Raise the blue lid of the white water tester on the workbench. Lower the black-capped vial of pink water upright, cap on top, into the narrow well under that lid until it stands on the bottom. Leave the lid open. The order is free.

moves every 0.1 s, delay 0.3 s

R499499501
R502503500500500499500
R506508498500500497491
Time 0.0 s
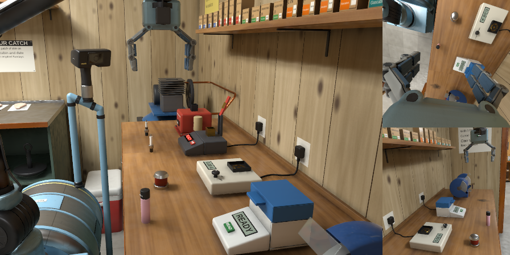C516 R482525446500600501598499521120

R514516495501500493500
R522526491503500489489
R528534487503500486500
R532539484503500484490
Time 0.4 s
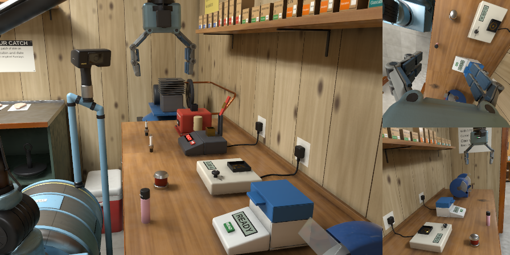C516 R484527445504600501598496521111

R533540484503500483500
R533540484503500483490
R533540484503500483500
R533541484504500483491
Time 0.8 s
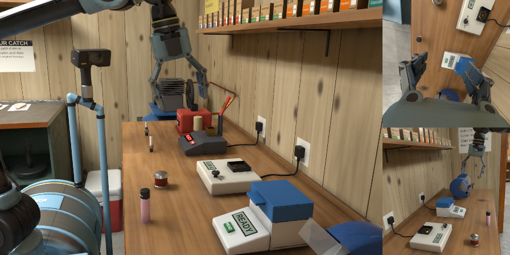C516 R496543439524597506595475520094

R533540484504500483500
R533540484503501483491
R533540484503501483500
R532539483503500483495
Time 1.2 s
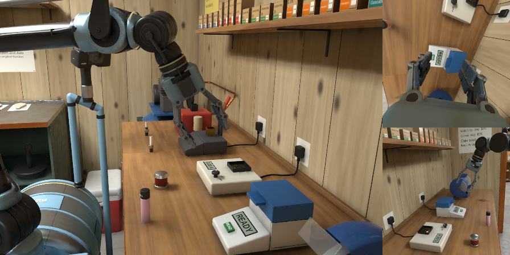C516 R511561431547587511586452518077

R528534485503500486500
R523527489502500489500
R516519493501500492500
R509512496501501495500
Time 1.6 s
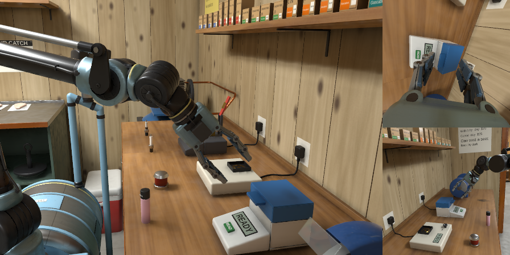C516 R525578423567573515571431515064

R505505498500501497500
R503502500500500499497
hold
hold
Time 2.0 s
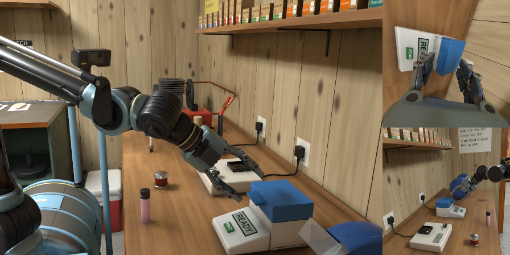C516 R531586420575565516563424513064

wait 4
R500499502
hold
R499499502
hold
R500499502
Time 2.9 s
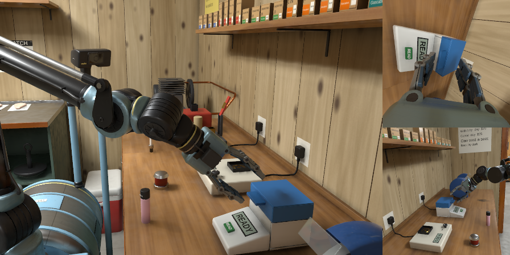C516 R531586420575564516563423513061

hold
R502501501
R505503500
R511508500
R516512501499500499500
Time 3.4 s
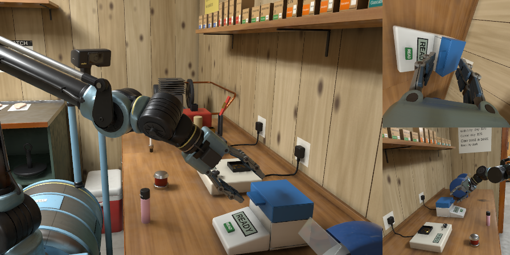C516 R531586420575564516563423513061

R518512502
R515507503
R510497503
R505487503
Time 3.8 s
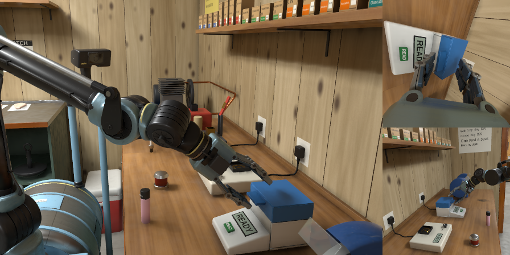C516 R537591419575564516562423514061

R505478503
R509471504
R514469504
R518469505500500501500
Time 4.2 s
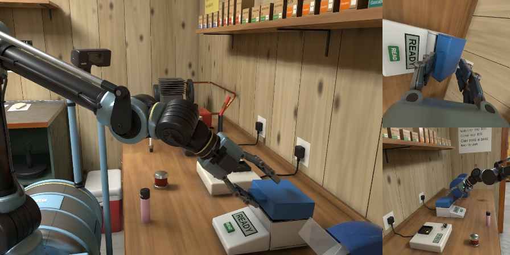C516 R541588420575564516562423514061

R523471507500500503500
R527475508499500504500
R530479508498500505500
R532483509498500506500
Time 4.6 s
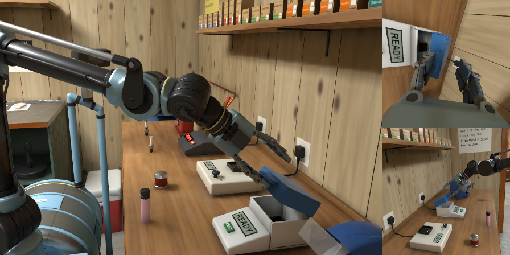C516 R547575421574565516564424514061

R533487509499500506500
R534491509499500505500
R535495509498500505500
R536499510498500506500
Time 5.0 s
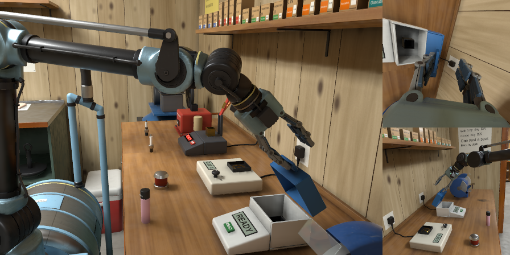C516 R561567424568572514571431516061

R534503510499500505500
R531507508499500505500
R523507506499500504500
R515505505
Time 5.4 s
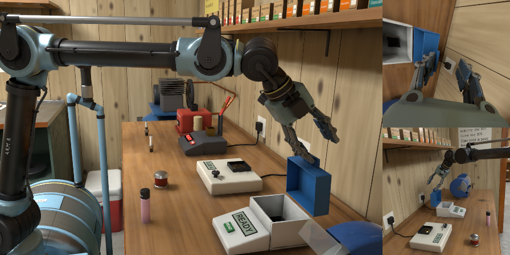C516 R576566428560579513577438517061

R507503503500500501500
hold
hold
R499498501
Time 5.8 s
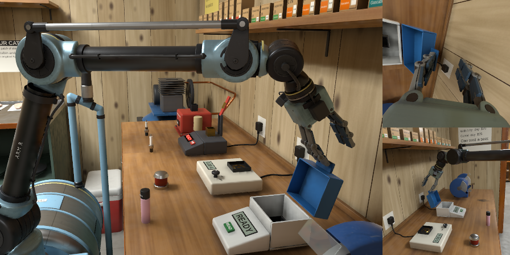C516 R585569430556582512580442517061

R495496500
R488494498
R476489496
R464486495
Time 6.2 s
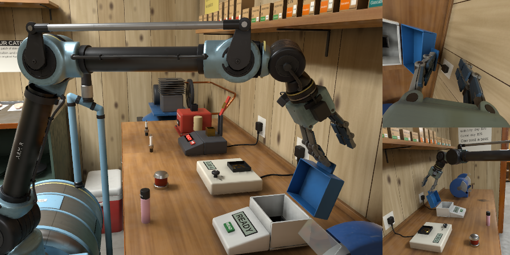C516 R585569430556582512580443517061

R455490497499500503500
R450497501498500506500
R447503504498500508500
R446507506498500509500
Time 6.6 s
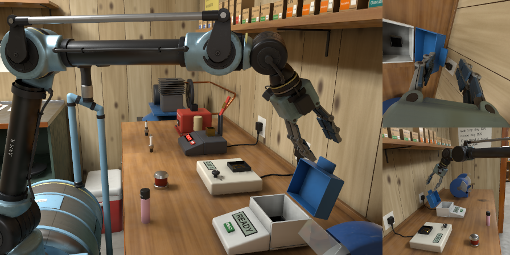C516 R573564428556582512580443517061

R447508507498500510500
R447508507497500510500
R447508506497500510500
R447507507498500510500
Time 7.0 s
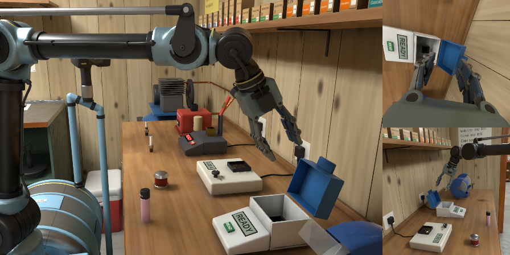C516 R550566429546588510586452519061

R447507507498500511500
R447508507498500511500
R447508506498500510500
R447508506498500510500
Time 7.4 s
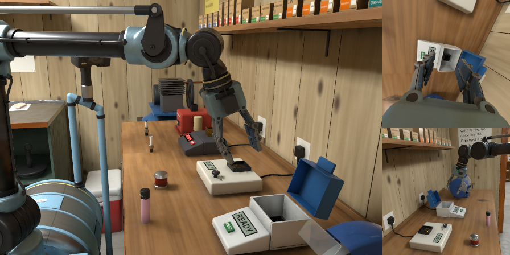C516 R527570431534594507592465520061

R447508506498500510500
R447507507498500510500
R446507507497500511500
R447508506497500511500
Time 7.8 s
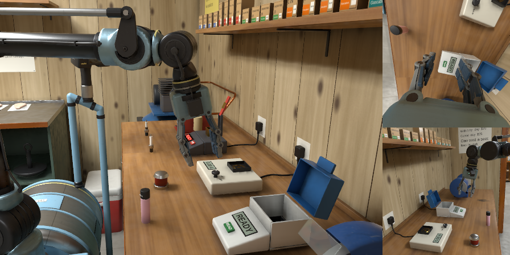C516 R504574434521598504595479521061

R450511506498500510500
R456515506498500508500
R472520505499500506500
R489522503
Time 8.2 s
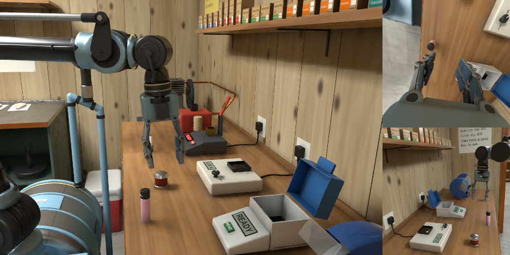C516 R481577436507600501597493521061

R499518501
R500510501
R500504501
R500502502
